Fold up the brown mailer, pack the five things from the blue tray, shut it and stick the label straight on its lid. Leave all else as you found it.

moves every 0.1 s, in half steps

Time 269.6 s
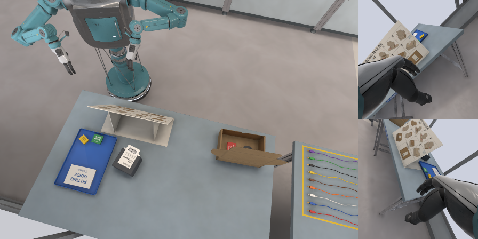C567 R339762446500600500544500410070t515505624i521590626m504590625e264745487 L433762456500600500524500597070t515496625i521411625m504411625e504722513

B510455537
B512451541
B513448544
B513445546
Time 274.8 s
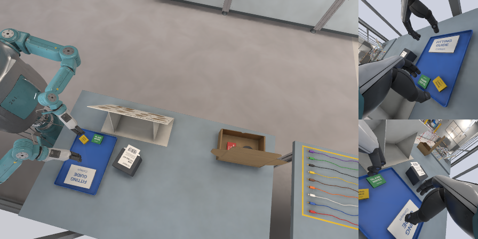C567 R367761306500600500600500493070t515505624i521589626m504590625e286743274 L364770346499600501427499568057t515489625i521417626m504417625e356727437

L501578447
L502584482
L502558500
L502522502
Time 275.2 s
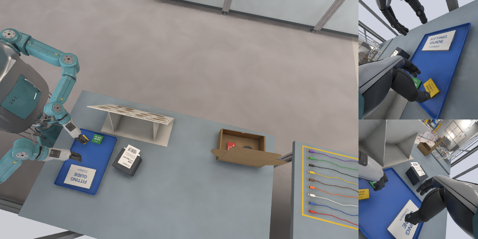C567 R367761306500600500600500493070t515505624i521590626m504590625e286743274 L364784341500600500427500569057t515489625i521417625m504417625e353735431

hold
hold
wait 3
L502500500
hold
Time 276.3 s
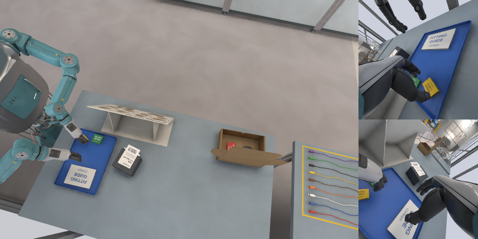C567 R367761306500600500600500493070t515505624i521590626m504590625e286743274 L364786342500600500427500569057t515489625i521417626m504417625e352736432

L498562500
L498550498t500497500i500503500m500503500e493520496
L498530500t500492500i500508500m500508500
Lt500488500i500512500m500512500
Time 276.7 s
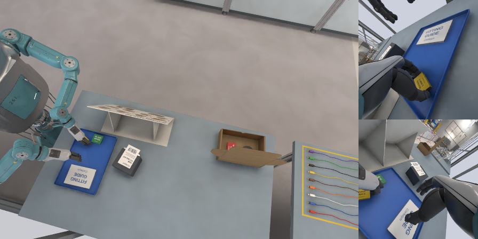C567 R367761306500600500600500493070t515505624i521590626m504590625e286743274 L364796341500600500427500569048t515485625i521422626m504422625e351741431

Lt500489500i500512500m500512500
Lt500498499i500501499m500500499
Lt501490498i500503499m500500499
Lt501483497i500507498m500501498
Li500509499m500504499
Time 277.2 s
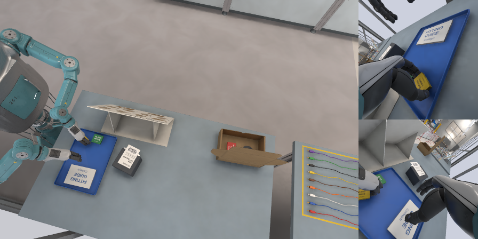C567 R367761306500600500600500493070t515505624i521589626m504590625e286743274 L364796342500600500427500569046t515484624i521423625m504423625e351741432

Lt501483497i500511498m500506498
Lm500507499
hold
Lm500506499
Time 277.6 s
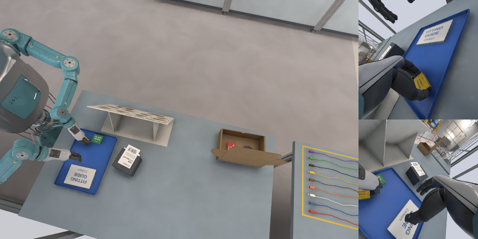C567 R367761306500600500600500493070t515505624i521590626m504590625e286743274 L364796342500600500427500569045t515483624i521424625m504423625e351741432

hold
hold
L500494500
L500466500
L502432500
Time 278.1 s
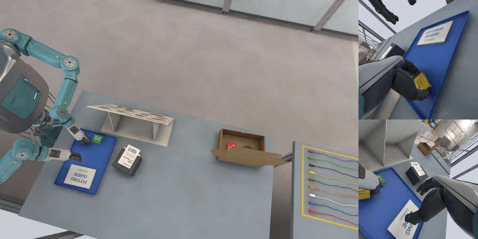C567 R367761306500600500600500493070t515505624i521590626m504590625e286743274 L364793342500600500427500569045t515483624i521424625m504423625e351740432

L502408500
R501500504500502500500t500498500i500501500m500501500 L501398504e514442501
R514504531500506500500 L501394525500496500500
R530508565500510500500t500499500 L501402553500492500500
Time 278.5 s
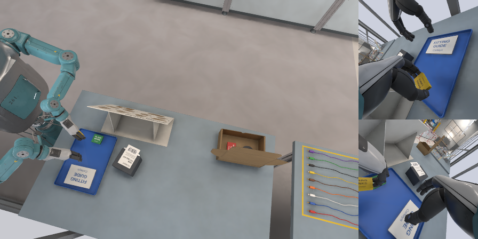C567 R368761307500600500600500491071t515504624i521590626m504590625e288743276 L364775342500600500427500569045t515483624i522424625m504423625e355729433

R542512592500514500500 L502438590502488500500
R548514604500516500500 L505474617502486500500
R549516608500518500500 L504492631500484500500e509498614
R548520606498518500500 L503496633500482502500e500496618
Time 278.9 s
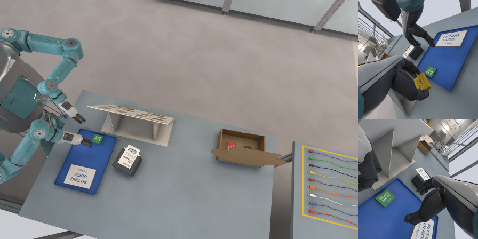C567 R378764329499600501598501479072t515503624i521590626m504591625e304746290 L365764366501600499420501561045t515483624i522424625m504423625e358726453

R540544586498514498500 L504496631502482502500e490496618
R526570561500510498500 L506498632502482500500e480496618
R512584529 L504498631502482500500e469494622
R504582509 L504498629502482502500e457492622
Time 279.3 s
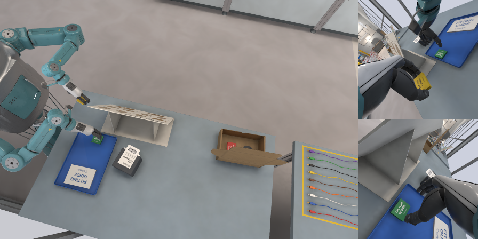C567 R384777343500600500596500472072t515503624i521590626m504591625e309752302 L365763394501600499413501550045t515483624i522424625m504423625e354725478

R500552500 L502498619502484502500
L502498600502488500500
L502500560502492500500
L502500521
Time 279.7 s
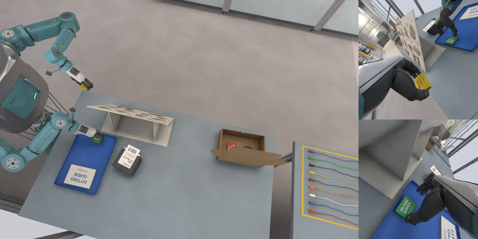C567 R384784343500600500596500472072t515503624i521590626m504591625e307755302 L366762414500600499409501542045t515483624i522424625m504423625e344724497

hold
hold
R500528500
R500554498
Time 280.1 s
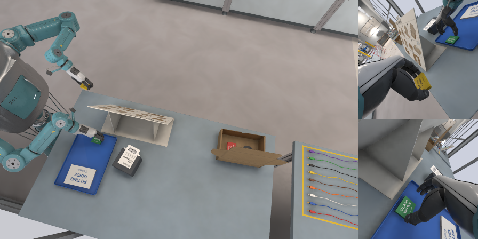C567 R384786343500600500596500472072t515503624i521590626m504591625e307755302 L366762414500600500409500541045t515483624i522424625m504423625e344724497

R501562496
R500550498t500503500i500498500m500497500e490512500
R500530500t500508500i500493500m500492500
R500510500t500512500i500489500m500488500
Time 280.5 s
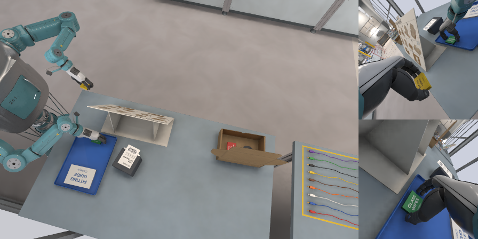C567 R384796343500600500596500472066t515506624i521588626m504588625e305759302 L366762414500600500409500541045t515483624i522424625m504423625e344724497

Rt500511500i500489500m500488500
R498504500t500511500i500489500m500488500
Rt501502500i500499500m500500499
Rt501509499i500497499m500499499
Rt501516498i500494499m500498499
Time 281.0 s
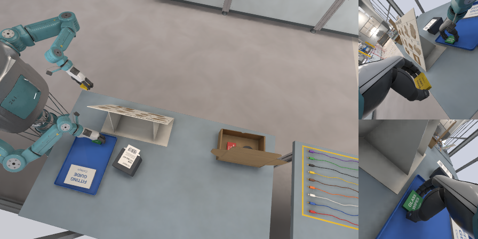C567 R384796343500600500596500472054t515512624i521581625m504581625e305759302 L366762414500600500409500541045t515483624i522424625m504423625e344724497

Rt501516498i500492499m500496499 L500500500
Rt501517498i500489499m500493499
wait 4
Lt502484497i499511498
hold
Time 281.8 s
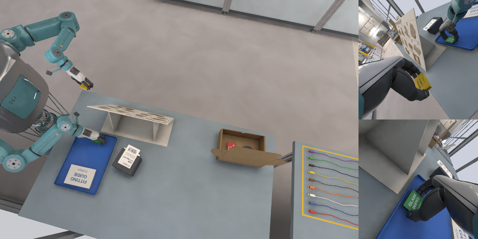C567 R384796343500600500596500472053t515513624i521581625m504581625e304759302 L366762414500600500409500541045t515483624i521424625m504423625e344724497

R500500500
R500474500
R500442500
R500416500
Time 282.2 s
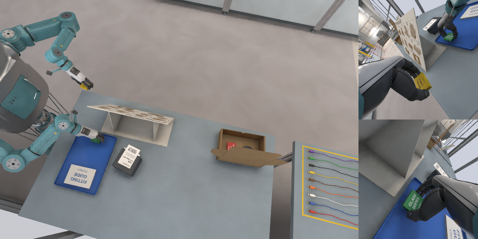C567 R384788343500600500596500472053t515513624i521580625m504581625e306757302 L366762414500600500409500541045t516484624i521424625m504424625e344724497

R496408499
R488398500500498500500
R471398500500496502500
R436424501500490502500e494474468
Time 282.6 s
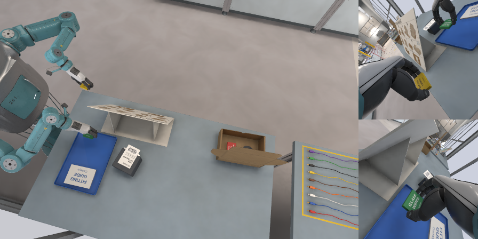C567 R380767343500600500597500474053t515513624i521580625m504581625e310749300 L366762414500600500409500541045t516484624i521424625m504424625e344724497

R404458501500484500500
R386480499500482500500
R384490499500482502500e453492441
R394494499500482502500e456466434
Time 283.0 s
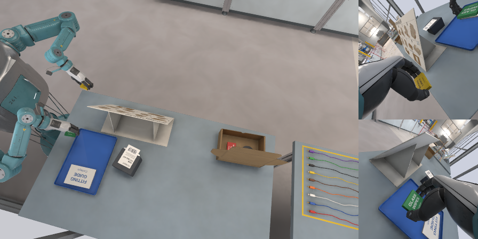C567 R356763342501600500599499487053t515513624i521580625m504581625e302749290 L366762414500600500409500541045t516484624i521424625m504424625e344724497

R410496500500486502500e465460444
R447498501499492504500e482474468
R482500500
hold
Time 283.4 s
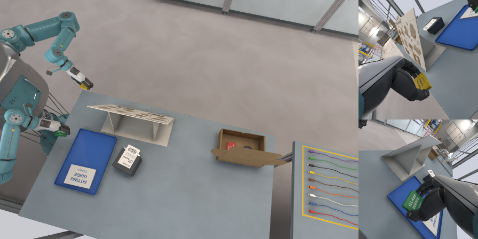C567 R347762342500600499600500492053t515513624i521580625m504581625e297743282 L366762414500600500409500541045t516484624i521424625m504424625e344724497

hold
hold
Lt500484498 B500503498
Rt500517498i499489499 B499508494
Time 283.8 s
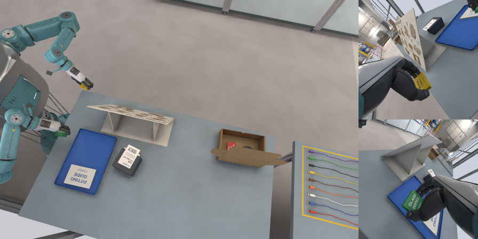C567 R347762342500600500600500491053t515513624i521580625m504581625e297743282 L366762414500600500409500542045t516484624i521424625m504424625e344724498

R500500502 B498513489
B497519484
B497524480
B497529476
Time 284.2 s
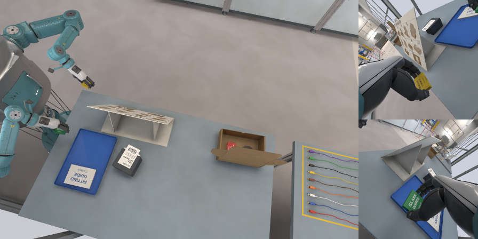C567 R345762347500600500599500486053t515513624i521580625m504581625e293743288 L368762417500600500412500547045t515484624i521424625m504424625e350724501

B496534472
B496538468
B496543465
B495547461
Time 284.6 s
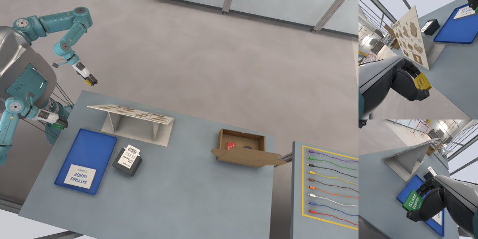C567 R342762354500600500597500478053t515513624i521580625m504581625e284743301 L371762422500600500416500554045t515484624i521424625m504424625e362724508

B495551458
B495555455
B494558452
B494561449
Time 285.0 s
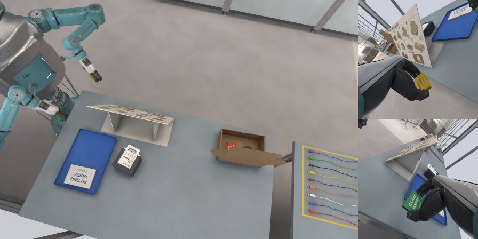C567 R339762367500600500593500462053t515513624i521580625m504581625e275743321 L379762430500600500426500567045t515484624i521424625m504424625e380724515

B494564446
B494567445
B494569444
B494570442
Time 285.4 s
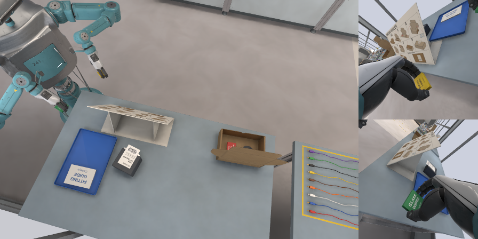C567 R339762382500600500585500447053t515513624i521580625m504581625e267743348 L388762437500600500438500579045t515484624i521424625m504424625e404724521

B494571441
B494572440
B494573440
R502500500 B494573440
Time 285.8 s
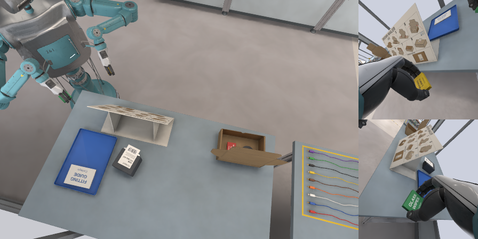C567 R341762398500600500574500432053t515513624i521580625m504581625e264743377 L399762443500600500454500589045t515484624i521424625m504424625e430724522

B495572440
B495571441
B494570442
B494568443
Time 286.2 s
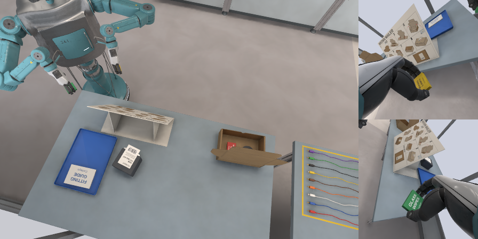C567 R346762413500600500560500420053t515513624i521580625m504581625e267743406 L412762446500600500471500596045t515484624i521424625m504424625e456724518

B494566445
B494564447
B494561450
B495558452
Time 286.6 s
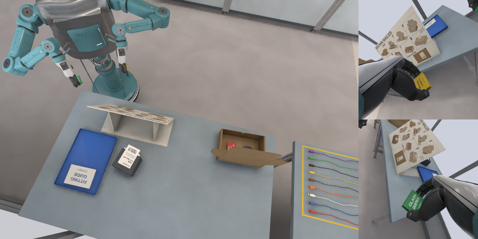C567 R352762425500600500546500411053t515513624i521580625m504581625e273743432 L423762448500600500486500599045t515484624i521424625m504424625e479724511

B495554455
B495551458
B495547461
B495543464
